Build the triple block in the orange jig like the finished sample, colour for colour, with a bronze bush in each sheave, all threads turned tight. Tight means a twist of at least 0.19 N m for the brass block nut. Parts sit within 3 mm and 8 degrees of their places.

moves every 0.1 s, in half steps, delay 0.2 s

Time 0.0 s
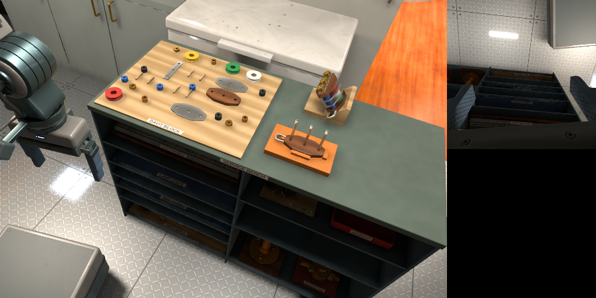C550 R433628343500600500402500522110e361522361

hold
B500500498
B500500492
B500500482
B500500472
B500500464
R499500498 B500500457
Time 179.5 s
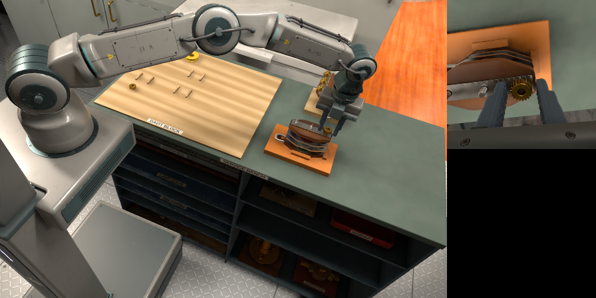C550 R585666415500600500597500475033e499590409

R499500498500388500500
R498500501500388500500
R498500501499390503500
R500500500500390500500
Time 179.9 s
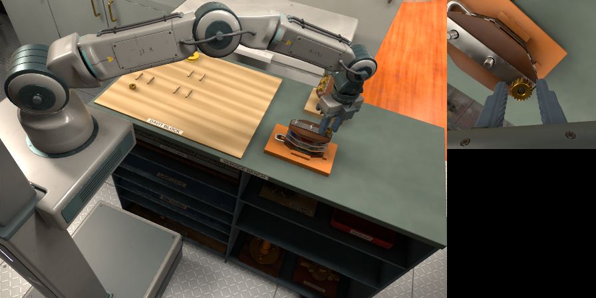C550 R584666415500600500584500554033e499589407

R500500500500388500500
R500498500500388500500
R500500500499388503500
R500500500499388503500
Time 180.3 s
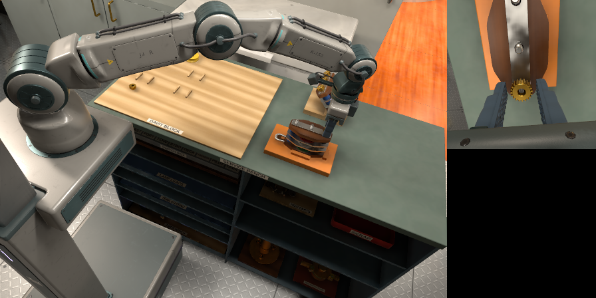C550 R584666415500600500518500598033e499588404

R498500501500388500500
R500500500500390500500
R500500500500390500500
R500502500501388502500
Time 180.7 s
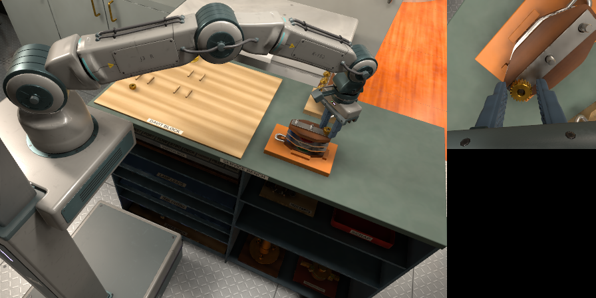C550 R585666414500600500441500581033e500588402

R500498500500388500500
R500500500500388500500
R499500503500388500500
R500502500500388500500
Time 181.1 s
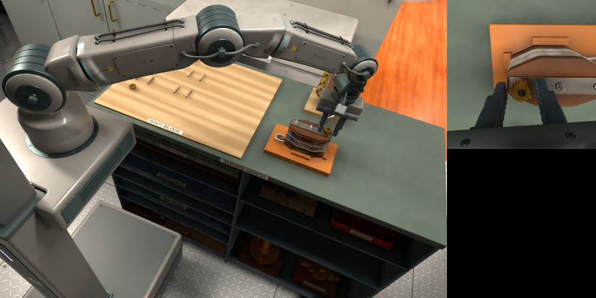C550 R585666415500600500401500511033e500588399

R499498498500388500500
R500500500500390500500
R500500500500394500500
R500500500498418501500
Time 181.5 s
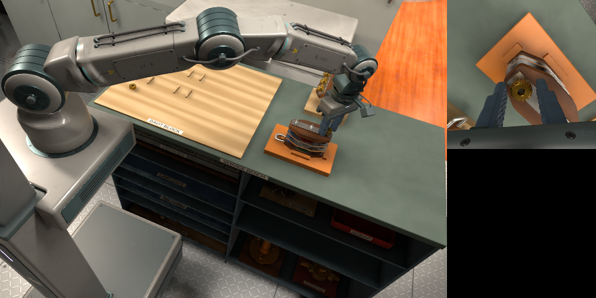C550 R585666415500600500424500435033e500588396

R498498501500446500467
R498500501500470500500
R500500500500486500500
hold
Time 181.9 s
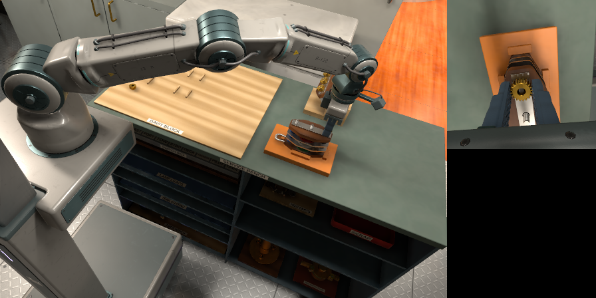C550 R584666415500600500459500409023e501588395

hold
R500500500500546500500
R500500500500592500500
R500500500500610500500
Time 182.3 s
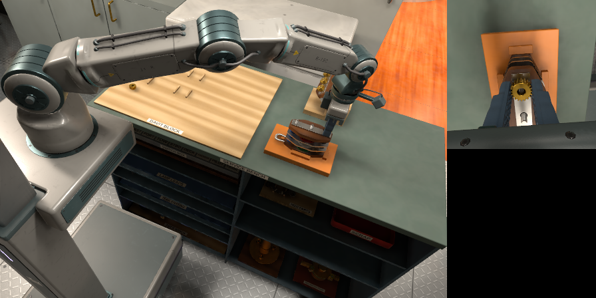C550 R585666415500600500450500413022e501589395

R500500500500610500500
R499500498500612500500
R499500498500612500500
R499500498499612498500
